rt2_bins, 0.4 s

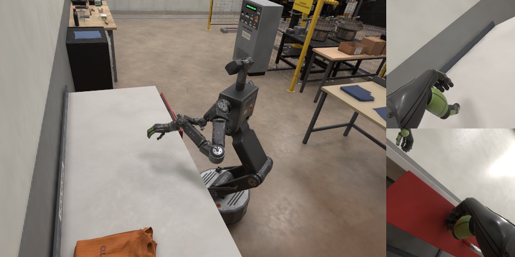R 483 41 734, 58 69 -44, 28 34 90, 0, tips 13 41 123, 22 49 125, 4 50 125, -12 50 122, -27 53 109. L 324 518 960, 35 23 -91, -75 -51 -42, 43, tips 15 -18 124, 21 -76 125, 4 -76 125, -12 -76 121, -28 -79 109. Base. Camera -594 1521 2001, 43 -69 -58, -81 -58 8

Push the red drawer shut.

0 140 145 128 128 128 128 255 128 128 128 128 128 128 128 128 128 128 128 128 128 128 128 128 128 128 128 128 128 139 128 128 128 128 128 128 128 128 128 128 128 128 128 128 128 128 128 128
